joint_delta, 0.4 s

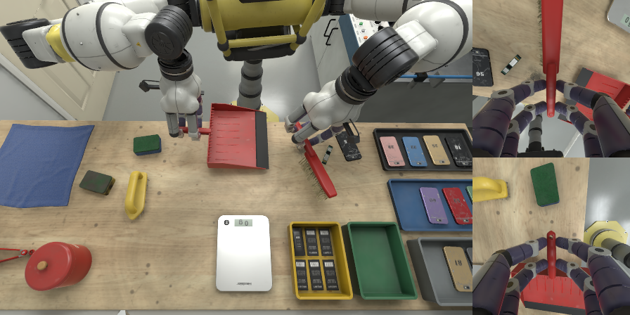R joints 112 53 -83 121 106 -104 -102, 554 -339 100, 13 -5 -99, -98 14 -13, 15, tips 29 -20 234, 29 21 234, -29 21 234, -29 -20 234. L joints 120 22 -99 89 -54 86 -14, 647 38 130, -8 -18 -98, 18 -97 16, 16, tips 29 20 233, 29 -22 234, -29 -21 234, -29 20 233. Torso joints 462. Camera 989 -240 784, -41 6 -91, 14 99 1

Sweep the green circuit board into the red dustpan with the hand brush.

R554380432431517513545485t500525489i500463482m500463482r500536483 L486547512512494579306485t500479491i500537481m500538481r500466484
